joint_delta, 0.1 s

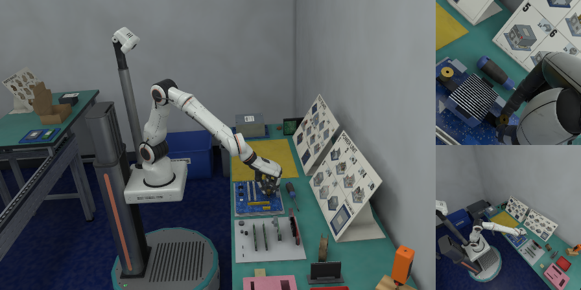R joints 36 18 102 29 45 -84, 611 -269 53, 0 -2 -100, 99 15 0, 2, tips 19 50 176, 22 83 178, 9 64 89, -14 61 80, -31 59 72. Torso joints 429. Base. Camera 514 -1717 1048, -7 89 -46, 100 3 -9

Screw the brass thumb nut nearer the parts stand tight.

R496493509498482527498t504510497i502489496m500500500r500500500l501500500 B500500500
